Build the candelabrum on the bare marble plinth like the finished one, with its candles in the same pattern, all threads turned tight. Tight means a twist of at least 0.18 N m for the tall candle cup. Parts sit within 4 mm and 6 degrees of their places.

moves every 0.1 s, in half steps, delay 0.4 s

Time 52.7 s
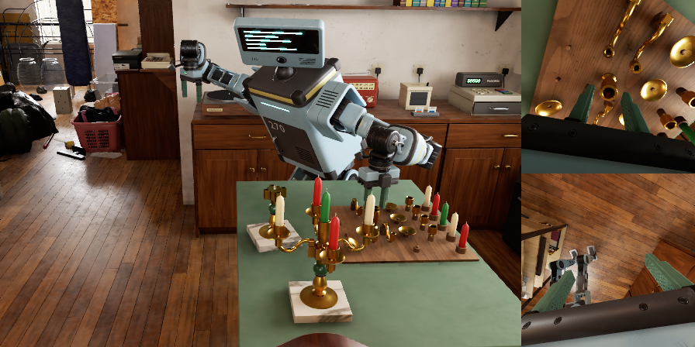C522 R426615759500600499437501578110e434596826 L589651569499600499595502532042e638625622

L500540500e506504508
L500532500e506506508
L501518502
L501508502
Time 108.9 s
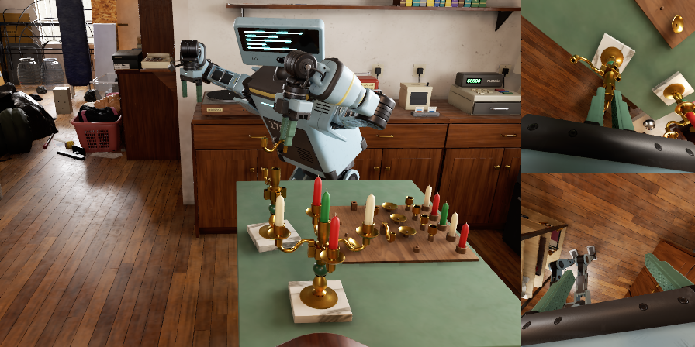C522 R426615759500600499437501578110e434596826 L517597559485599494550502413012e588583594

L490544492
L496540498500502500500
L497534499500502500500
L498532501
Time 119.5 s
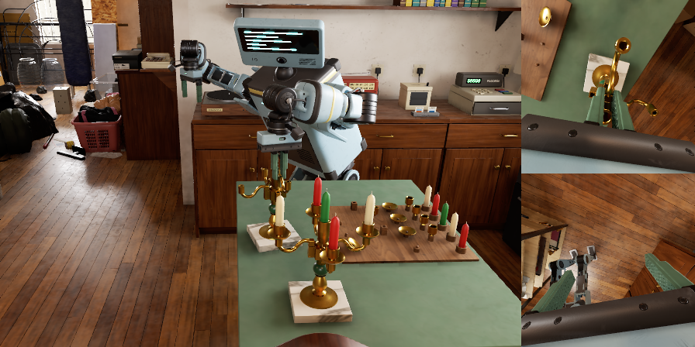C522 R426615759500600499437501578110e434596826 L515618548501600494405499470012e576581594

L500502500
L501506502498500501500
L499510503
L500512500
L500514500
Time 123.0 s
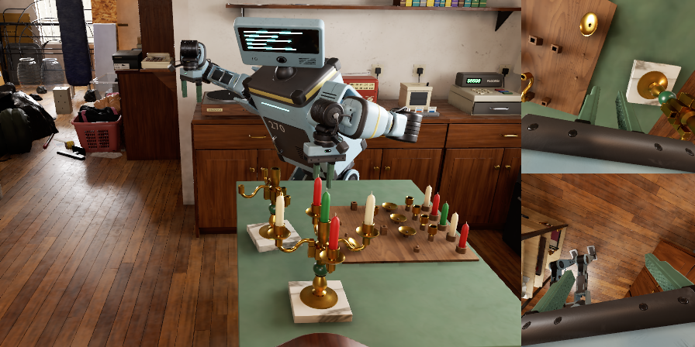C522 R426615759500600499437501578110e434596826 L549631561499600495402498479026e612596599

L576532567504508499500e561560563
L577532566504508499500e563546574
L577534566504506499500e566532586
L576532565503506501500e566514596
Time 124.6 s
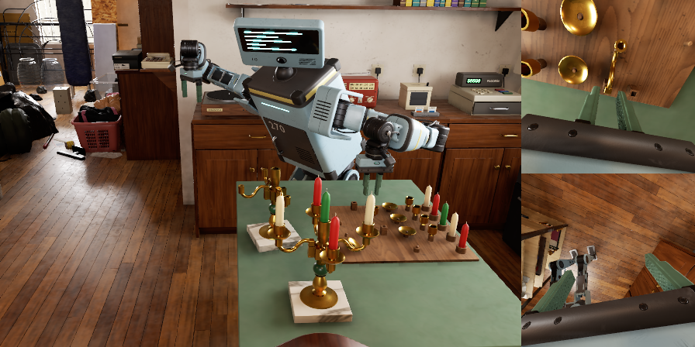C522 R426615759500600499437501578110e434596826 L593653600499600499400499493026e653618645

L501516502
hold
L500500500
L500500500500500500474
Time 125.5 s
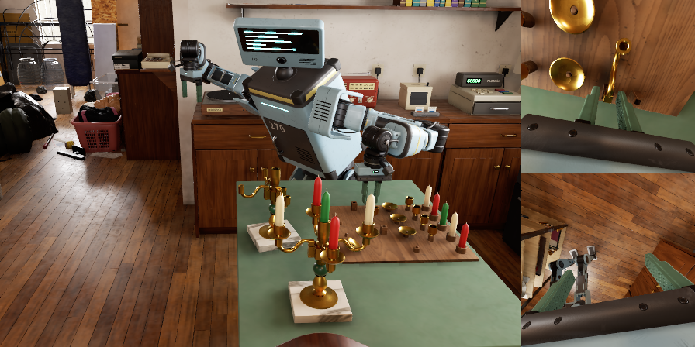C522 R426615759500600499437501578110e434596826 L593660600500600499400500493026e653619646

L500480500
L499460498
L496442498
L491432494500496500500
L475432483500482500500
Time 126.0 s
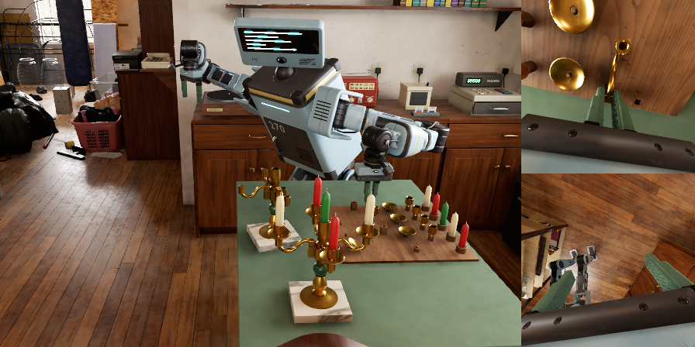C522 R426615759500600499437501578110e434596826 L593660600500600499400499493012e653619646

L455436472499468498500
L432448459499452498500e456462412
L416462450499440498500
L409470445496436498500
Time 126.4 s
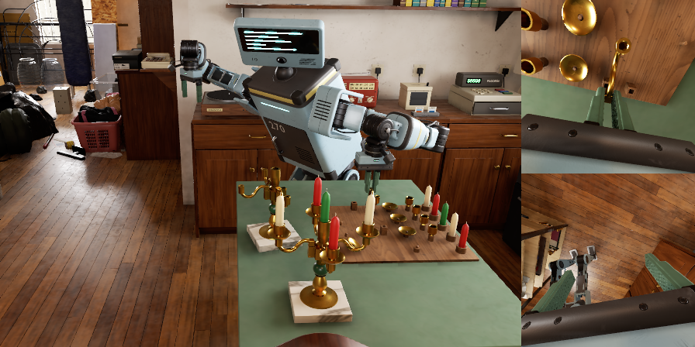C522 R426615759500600499437501578110e434596826 L592649599499600499400499492012e652618642

L407470446496434498500
L408468448497434499500
L407468446497434499500
L406470445496434498500
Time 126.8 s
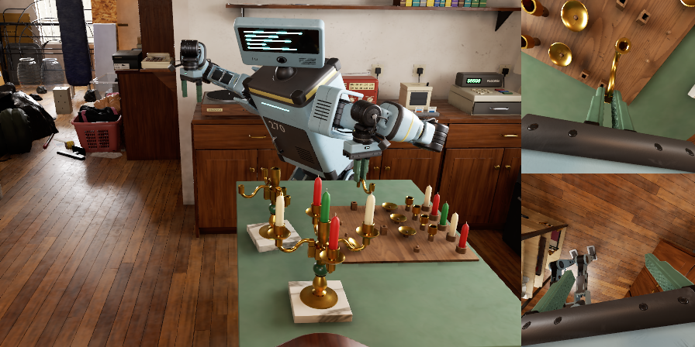C522 R426615759500600499437501578110e434596826 L578637591500600499409500459012e642611624

L407470446498434497500
L408470448499434498500
L410470447497434499500e407452468
L410468447496434498500e404440477
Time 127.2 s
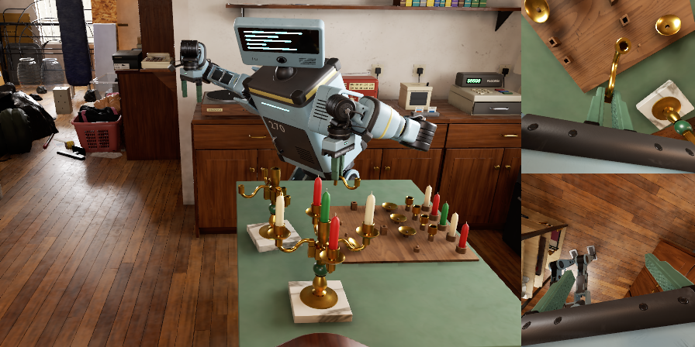C522 R426615759500600499437501578110e434596826 L558630579502600499439500421012e624604606

L413468447498436497500e404434489
L423478455499446498500e411440496
L440486463497456499500e427452502
L467504479497474499500
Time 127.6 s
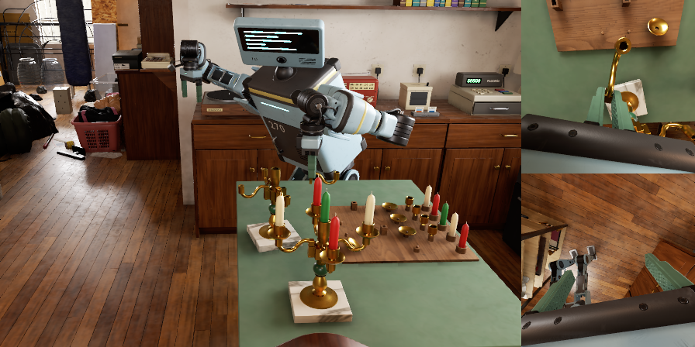C522 R426615759500600499437501578110e434596826 L538624568504600501485501401012e603595596

L489518491498490501500
hold
L502506499
hold
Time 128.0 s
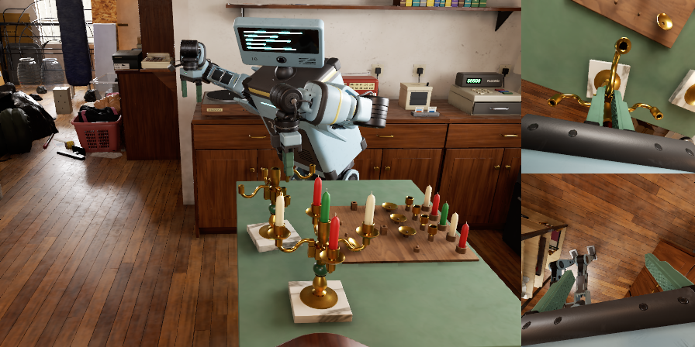C522 R426615759500600499437501578110e434596826 L521619558506600502526501403012e583582594

hold
L501504502
L501506502
L501510502
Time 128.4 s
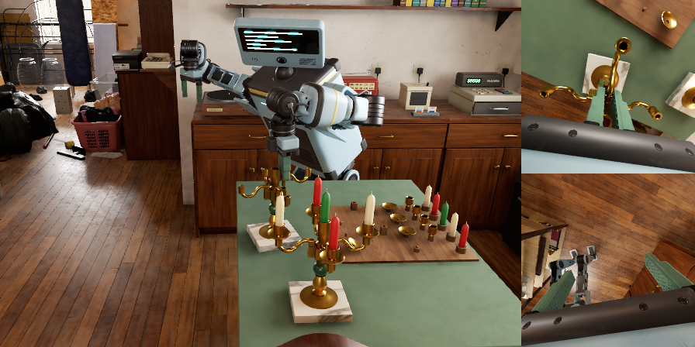C522 R426615759500600499437501578110e434596826 L519621557505600502530500405012e582583594

L501512502
L500514500
L500514500
L500516500
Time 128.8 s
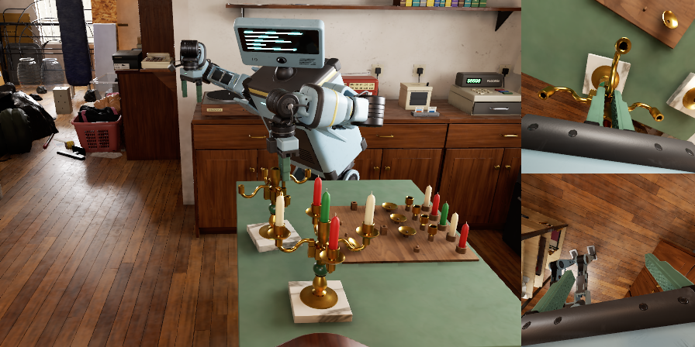C522 R426615759500600499437501578110e434596826 L519622557505600502530500405012e582583594

L501516502
L501514502
L500512500
hold
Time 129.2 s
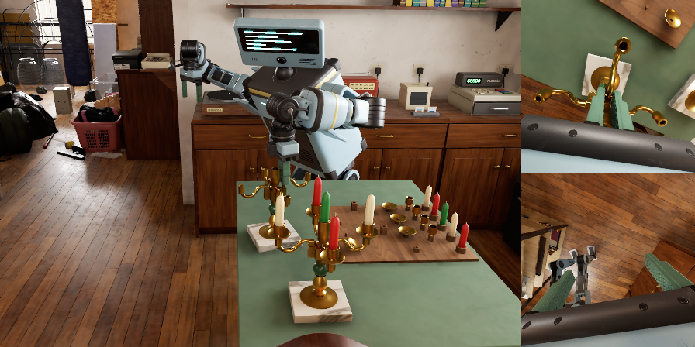C522 R426615759500600499437501578110e434596826 L519625557505600502530500405012e583584594

hold
hold
L500502500500500500510
L500502500500500500508
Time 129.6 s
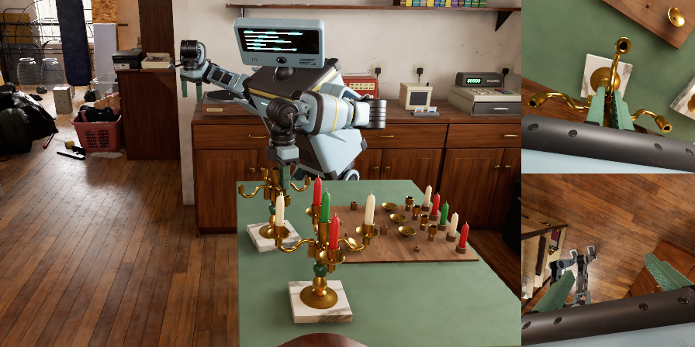C522 R426615759500600499437501578110e434596826 L519628557505600502530500405012e583585593

hold
hold
hold
hold
L500482500
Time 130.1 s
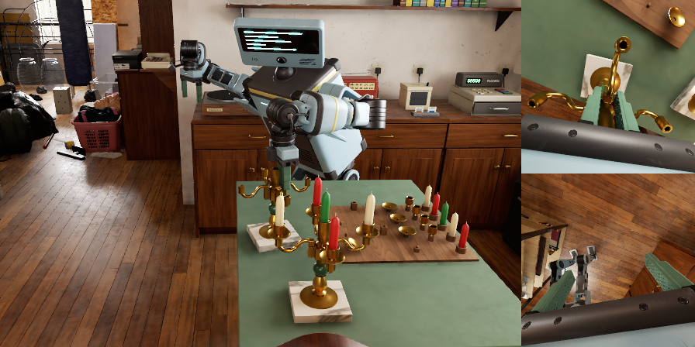C522 R426615759500600499437501578110e434596826 L519628557505600502530500405020e583585593

L500462500
L500442500
L506434498501500502500
L528440488499506506500
L551460479497512509500
L571498470497514514500
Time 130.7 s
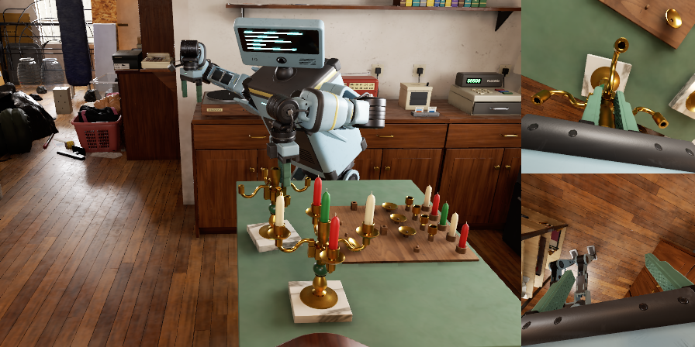C522 R426615759500600499437501578110e434596826 L519624557505600502530500405020e583583594

L583530467498516516540
L588544466497518517540
L586548467497518517540
L584546468498518516526
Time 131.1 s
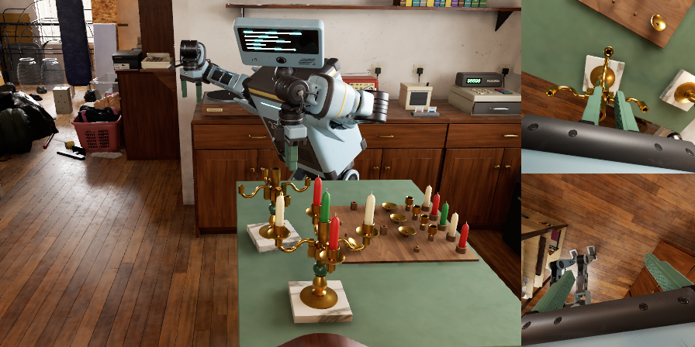C522 R426615759500600499437501578110e434596826 L525612555501600501526500403020e586580595

L584546468498518516500
L581550470499516517500
L575554472500514514500
L561560479500512512500
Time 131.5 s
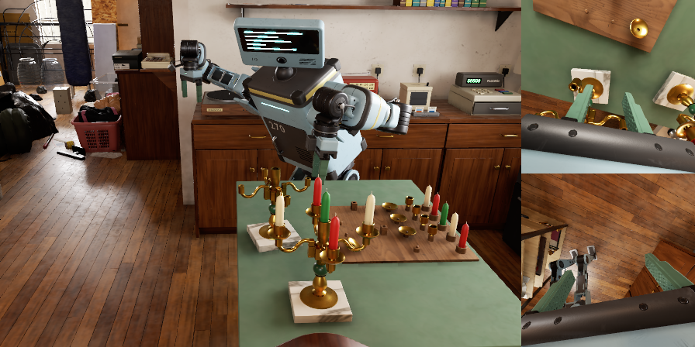C522 R426615759500600499437501578110e434596826 L541619548490599499515500401047e605590597

L543564486500508507500
L528566491499506506500
L516562495
L508560497
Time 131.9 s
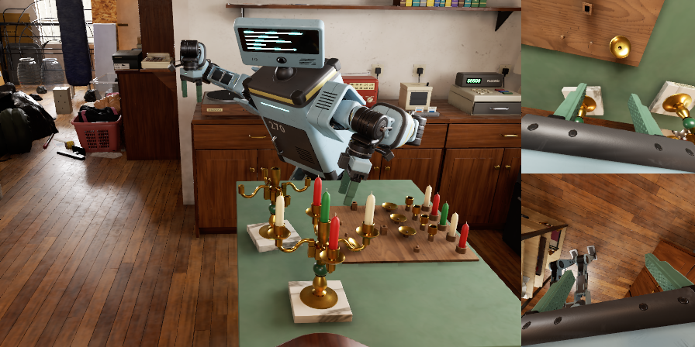C522 R426615759500600499437501578110e434596826 L561631541476597500501500400066e617599602

L502556499500500500500
L501546502
L501530502
L500516500
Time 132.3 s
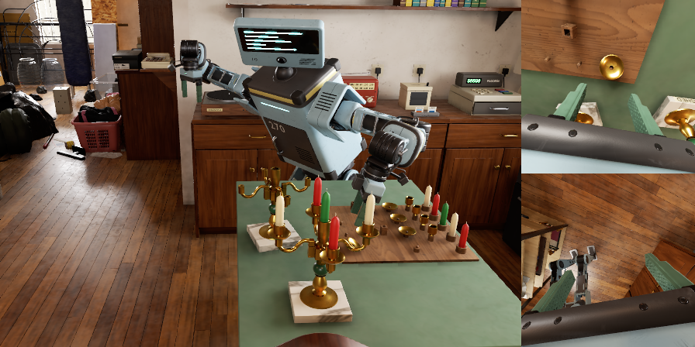C522 R426615759500600499437501578110e434596826 L568645538472596501496500400066e622605604

hold
hold
L500498500
L500500500
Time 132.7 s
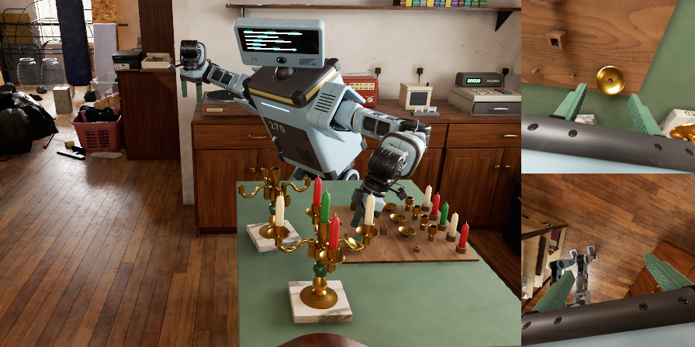C522 R426615759500600499437501578110e434596826 L569655538472596501496500400066e622606605

L499514498501502502500
L499528498
L499532498
L500532500
L500526500
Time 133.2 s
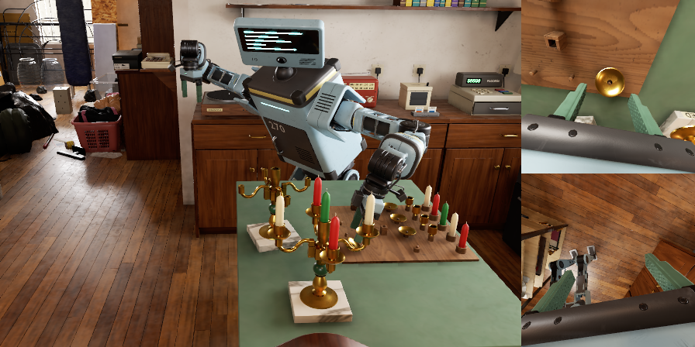C522 R426615759500600499437501578110e434596826 L569656538472596501495500400066e622606605

L500520500
L500510500
L500504500
hold
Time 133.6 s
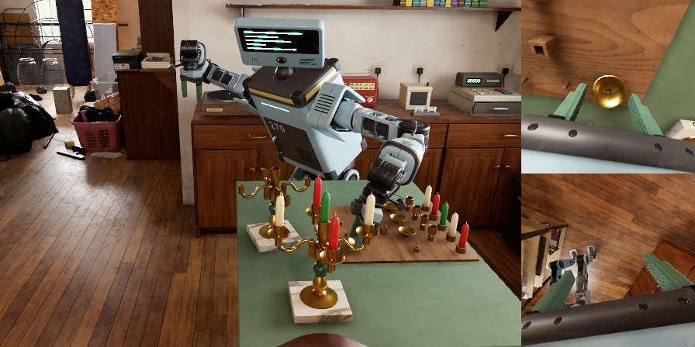C522 R426615759500600499437501578110e434596826 L568663538471596502495500400066e622607604

L500500500500500500460
L500500500500500500460
L500500500500500500460
L500500500500500500490
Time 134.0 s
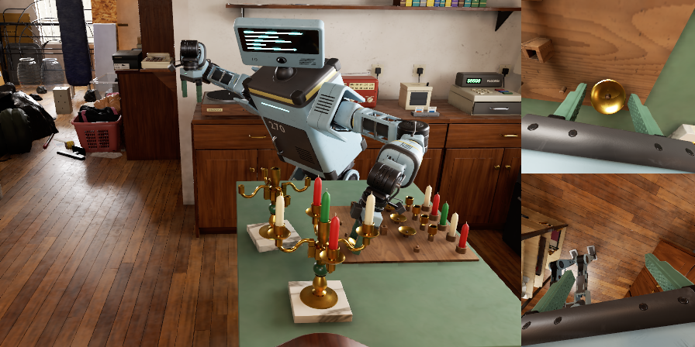C522 R426615759500600499437501578110e434596826 L568665538471596502495500400066e622607604

L500500500500500500490
L500500500500500500490
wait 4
L500482500
L500462500
L499446498
L499438498
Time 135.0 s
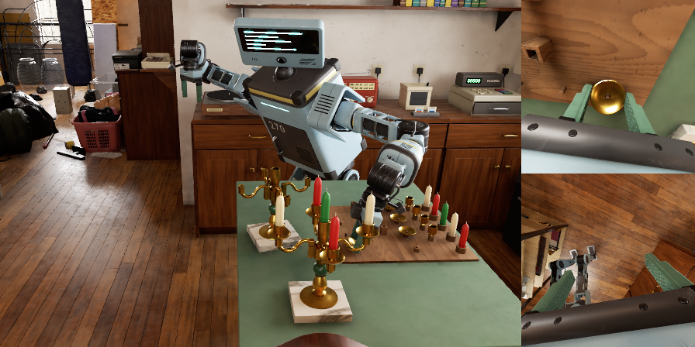C522 R426615759500600499437501578110e434596826 L568665538471596502495500400050e622607604

L499432498
L500432500
L498434501
L496432501500502500500
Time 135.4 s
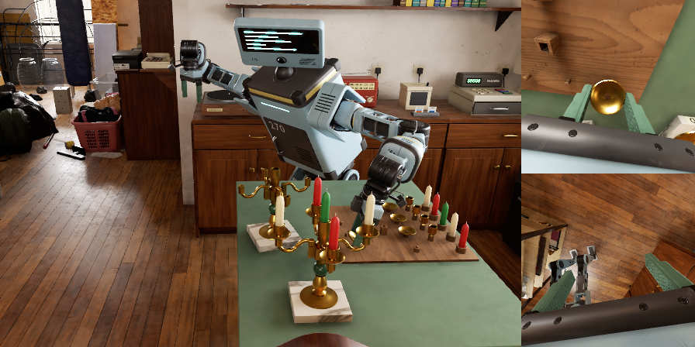C522 R426615759500600499437501578110e434596826 L568658538471596502495500400050e622606604

L490428499499506498500
L482426502499512496500
L467426505500522493500e457464478
L452430508499532491500e446460476
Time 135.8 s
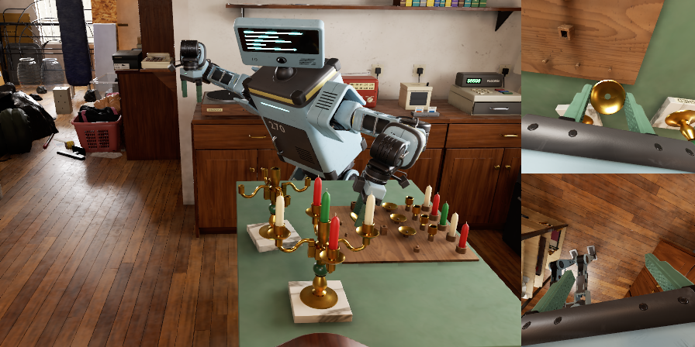C522 R426615759500600499437501578110e434596826 L568643538471596502495500400050e621604604

L433444511497546485500e427454474
L418452513493558483500
L408460513492564481500
L401464513489568483500
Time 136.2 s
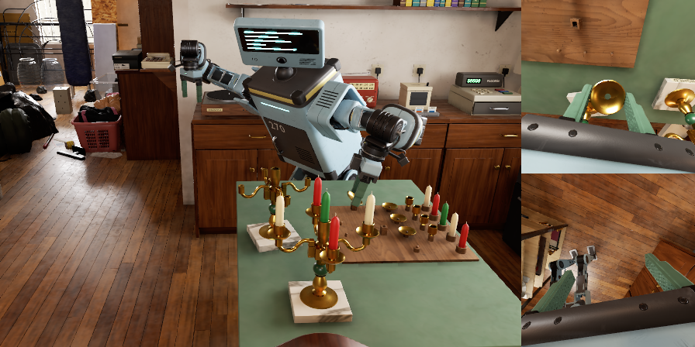C522 R426615759500600499437501578110e434596826 L566629538473596503488500401050e615597601

L399470514487568484500
L400468511486568486500
L400466508482568488500
L397466508482570490500
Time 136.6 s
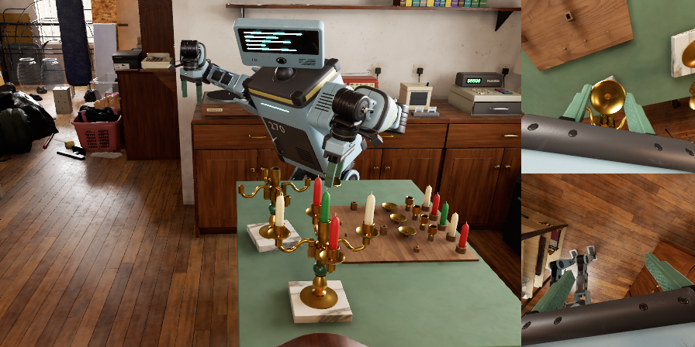C522 R426615759500600499437501578110e434596826 L548616541488599508447500415050e598587596

L396468509481570493500
L396468509478568495500
L396472509477566498500e438488512
L400482508481562500500
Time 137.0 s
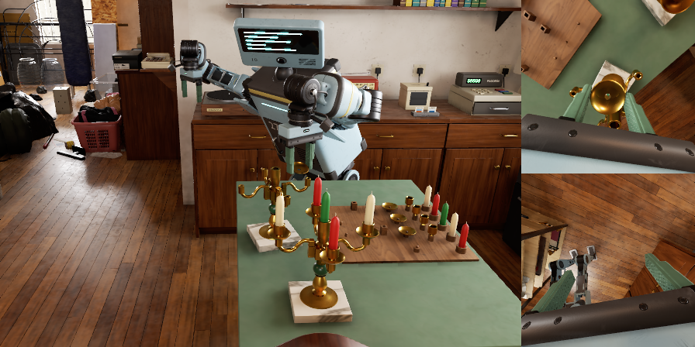C522 R426615759500600499437501578110e434596826 L525609544502600499412501453050e578578595

L420510505487550502500
L445534503489536502500
L469546504492522503500
L487544502497510502500
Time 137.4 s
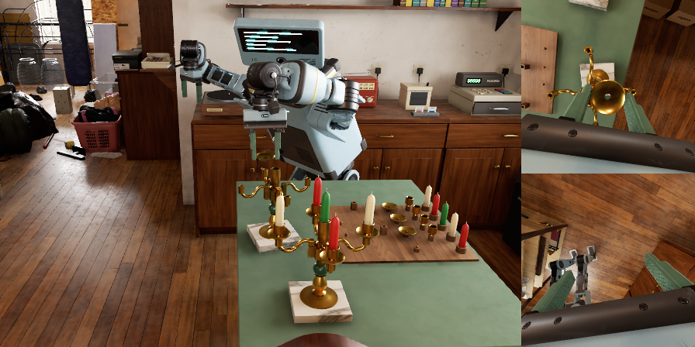C522 R426615759500600499437501578110e434596826 L502602546501598482400502502050e561573598

L496540501
L498534501
L500532500
L502532499
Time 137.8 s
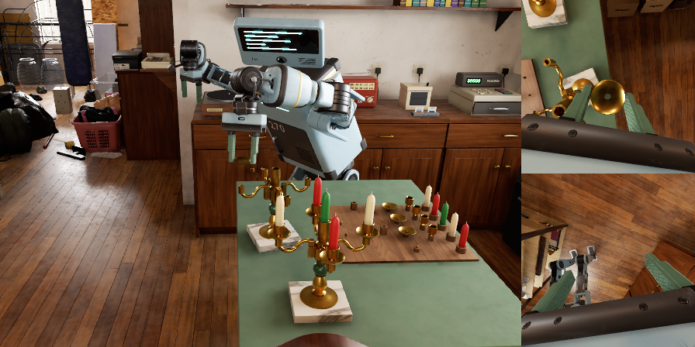C522 R426615759500600499437501578110e434596826 L489608547494596474405502531050e557576598

L501528502
L500522500
L500512500
L500504500
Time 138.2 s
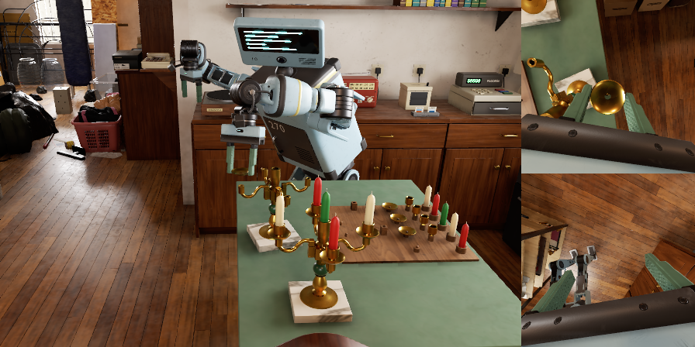C522 R426615759500600499437501578110e434596826 L488616547493596473405502532050e559579596

hold
hold
L500504500
L500508500
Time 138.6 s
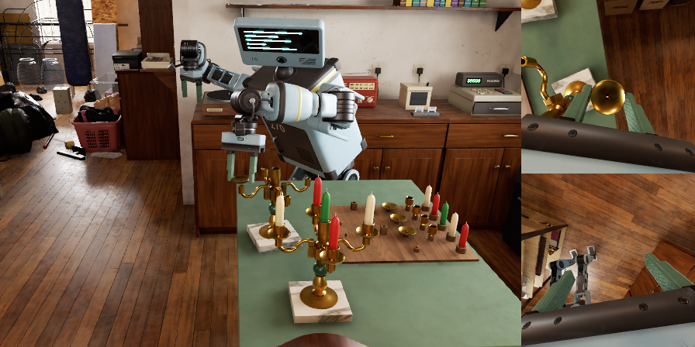C522 R426615759500600499437501578110e434596826 L488620547493596474405502532050e560581596

L502510499
L502510499
L502510499
L502508499
hold
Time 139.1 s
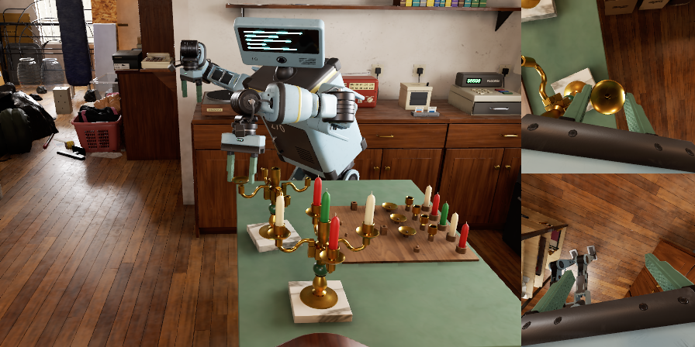C522 R426615759500600499437501578110e434596826 L488621547493596474405502532050e560581595

hold
hold
L500500500500500500516
hold
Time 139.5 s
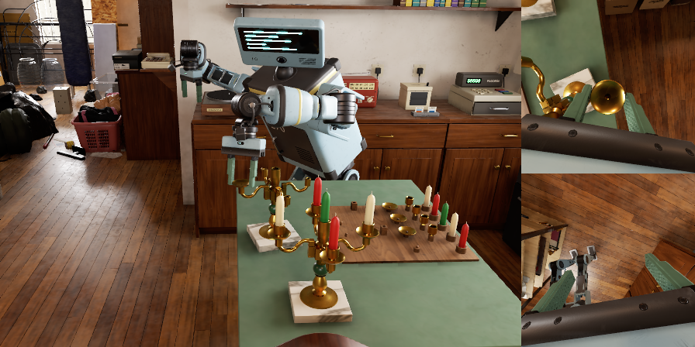C522 R426615759500600499437501578110e434596826 L489623547493596474405502532050e561582595

hold
hold
hold
hold
